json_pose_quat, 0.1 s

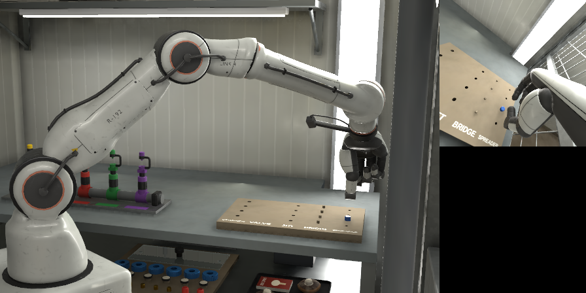R 751 -238 78, 0 0 -100, 87 50 0, 8, tips 24 45 155, 25 88 156, 9 61 105, -14 57 93, -31 55 85. Base. Camera -445 -993 472, 69 70 -19, 71 -70 1
{"arm": {"position": [0.751, -0.238, 0.078], "rotation": [0.001, -0.502, -0.865, -0.002], "gripper": 0.008, "thumb": [0.024, 0.045, 0.155], "index": [0.025, 0.088, 0.156], "middle": [0.009, 0.061, 0.105], "ring": [-0.014, 0.057, 0.093], "little": [-0.031, 0.055, 0.085]}, "base": [0.000, 0.000, 0.000]}

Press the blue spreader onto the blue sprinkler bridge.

{"arm": {"position": [0.751, -0.235, 0.054], "rotation": [0.002, -0.502, -0.865, -0.001], "gripper": 0.007, "thumb": [0.024, 0.047, 0.154], "index": [0.025, 0.087, 0.156], "middle": [0.008, 0.062, 0.105], "little": [-0.030, 0.055, 0.085]}}
